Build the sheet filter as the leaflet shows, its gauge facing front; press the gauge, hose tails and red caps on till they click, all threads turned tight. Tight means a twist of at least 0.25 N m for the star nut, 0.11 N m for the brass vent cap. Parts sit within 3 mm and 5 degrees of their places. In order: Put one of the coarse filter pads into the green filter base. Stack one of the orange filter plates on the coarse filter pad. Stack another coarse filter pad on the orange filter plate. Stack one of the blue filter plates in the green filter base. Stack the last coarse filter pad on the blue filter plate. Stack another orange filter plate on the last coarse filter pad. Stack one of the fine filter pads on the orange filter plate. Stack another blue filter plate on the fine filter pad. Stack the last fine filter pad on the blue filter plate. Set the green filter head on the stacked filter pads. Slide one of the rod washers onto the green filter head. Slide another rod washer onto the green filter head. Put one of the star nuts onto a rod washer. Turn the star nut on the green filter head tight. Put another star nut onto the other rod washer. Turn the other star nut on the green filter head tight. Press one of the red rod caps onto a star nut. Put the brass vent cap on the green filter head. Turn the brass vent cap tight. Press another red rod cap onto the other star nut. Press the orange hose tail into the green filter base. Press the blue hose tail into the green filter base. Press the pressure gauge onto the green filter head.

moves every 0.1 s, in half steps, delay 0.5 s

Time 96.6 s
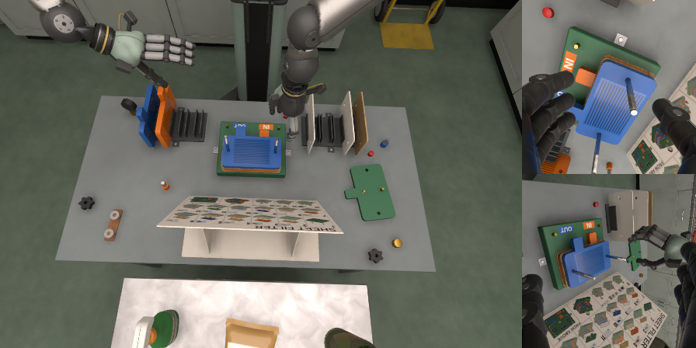C568 R449644378577564509564423497126t500424645i523574647m500574647r477574647e364583443 L523676362495600502534503406072t500551645i523461646m500461647r477461647e585572395

L599504549500448496500t500488500i500504500m500504500r500505500e579508564
L599504549500450496500t500487500e570512566
L599504549502450498500i500501500m500501500r500501500
L592506545502452498500t500493498i500504499m500505499r500504499
L582506540500456498500t500498500i500501500m500501500r500501500
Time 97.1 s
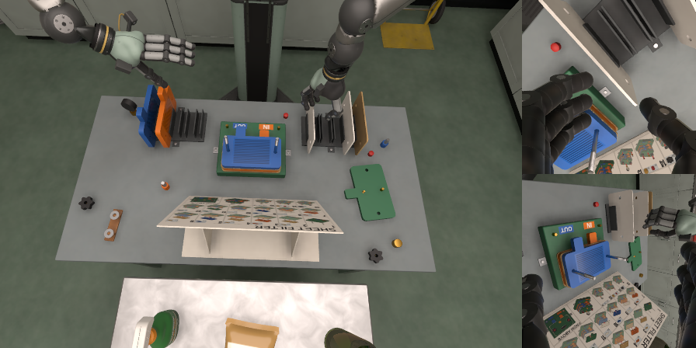C568 R449644379577564509564423497126t500424645i523574647m500574647r477574647e364583444 L549678375496600500573503432043t500538645i523478647m500478647r477477647e611575408

R500498502 L574516536500462498500t500496500
L564528533502468498500t500493498i500502499m500502499r500502499
L537542520502480498500t500499500i500499500m500499500r500499500
L515548509500492498500t500499500
L502532502
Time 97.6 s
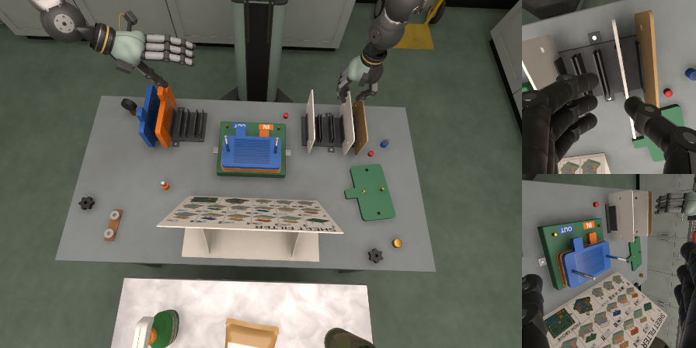C568 R449644379577564509564423497126t500424645i523574647m500574647r477574647e364583443 L576679388498600499597502474024t500524645i523482646m500482647r477482647e631579429

hold
hold
hold
hold
hold
